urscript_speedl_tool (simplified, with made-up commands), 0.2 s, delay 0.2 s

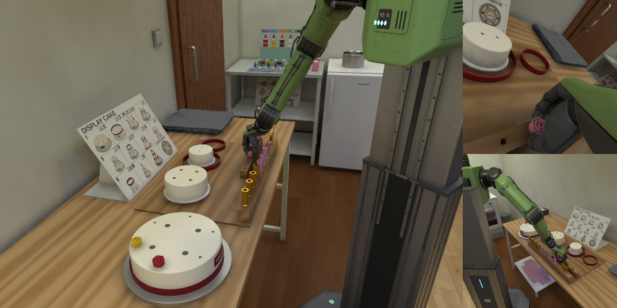R 64 621 1272, 0 100 0, -45 0 89, 24, tips 16 25 124, 24 64 126, 6 64 125, -10 40 66. Base. Camera 676, -1 44 90, 100 3 0

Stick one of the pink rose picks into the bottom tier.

speedl(in_tool([0.000, 0.000, 0.000, 0.00, 0.00, 0.00]), a=5)
rq_move(238)
set_thumb([0.009, 0.037, -0.008])
set_index([0.001, -0.035, -0.008])
set_middle([0.000, -0.025, -0.008])
set_ring([0.000, -0.002, -0.011])
set_base([0.000, 0.000, 0.00])
